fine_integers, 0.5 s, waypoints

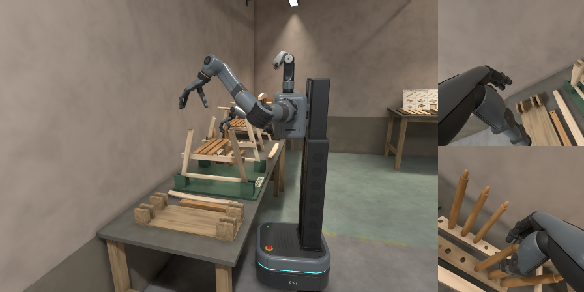R 504 -598 214, 0 -1 -100, 98 -19 0, 35, tips 17 21 124, 26 72 125, 6 72 125, -15 72 121. L 530 294 549, 0 0 -100, -100 0 0, 96, tips 17 13 122, 29 -106 123, 6 -107 125, -18 -107 121. Base. Camera 201 1553 703, 16 -95 -27, -99 -16 -4
50439,-59826,21365,24143,20021,-47,3457,1678,2099,12394,2580,7201,12497,560,7212,12463,-1485,7223,12085,53025,29399,54859,22220,-22201,-7,9600,1692,1270,12194,2906,-10600,12348,560,-10691,12459,-1799,-10702,12099,0,0,0

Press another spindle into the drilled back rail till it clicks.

50459,-59830,21396,24143,20021,-40,1763,1683,3035,12395,2441,6195,12502,560,6391,12467,-1456,6403,12085,53042,29394,54851,22220,-22202,-6,9600,1692,1270,12194,2906,-10600,12348,560,-10691,12459,-1799,-10702,12099,0,0,-1
